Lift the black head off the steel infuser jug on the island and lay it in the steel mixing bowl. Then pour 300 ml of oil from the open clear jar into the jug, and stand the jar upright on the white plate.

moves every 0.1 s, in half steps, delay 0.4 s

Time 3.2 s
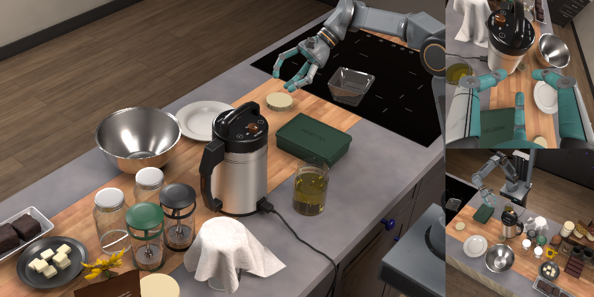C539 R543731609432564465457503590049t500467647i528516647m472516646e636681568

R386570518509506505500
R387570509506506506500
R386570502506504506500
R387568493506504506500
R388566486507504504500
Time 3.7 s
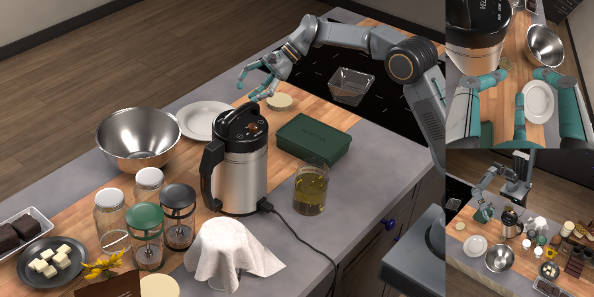C539 R519747617429564470459497591050t500467647i529517647m471517646e619694579

R401558484507504504500
R416550486
R439534490504502505500
R460522493
R481508496
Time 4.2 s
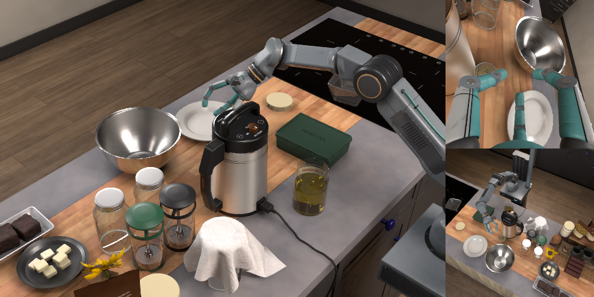C539 R493763616427564475462492592050t500467647i529517647m471517646e602710583

hold
hold
hold
hold
hold
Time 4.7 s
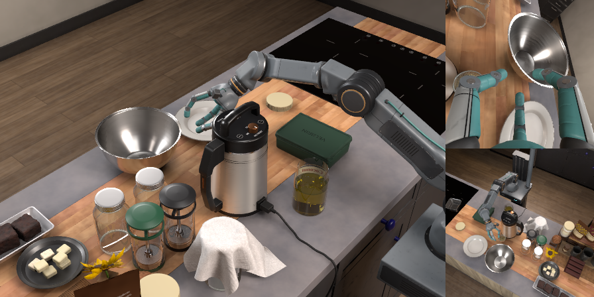C539 R482770614426563477463489592050t500467647i529517647m471517646e593721583

hold
R505494499
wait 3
R496504500t500505500i496497500m504498500
R488512498
R473524494i496498500m504498500
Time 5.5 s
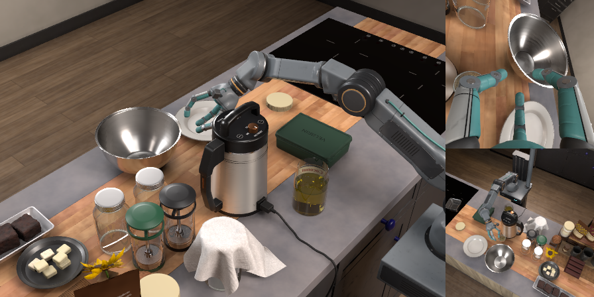C539 R482769614425563478463489592050t500467647i529517647m471517646e593721582

R464532491t500504499i495497498m504498499
R458540490t500501500i499500500m501499500
R458540490500502500500
R466534492
R476522493
R488512498
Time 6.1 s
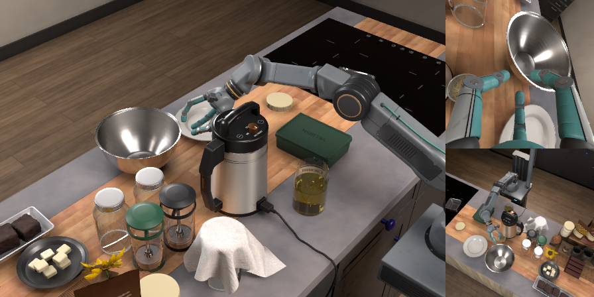C539 R478773613426563477463489592040t500472647i524514647m475514646e590726583

hold
hold
Rm497501502
hold
Rt500505500i495497500m501499502
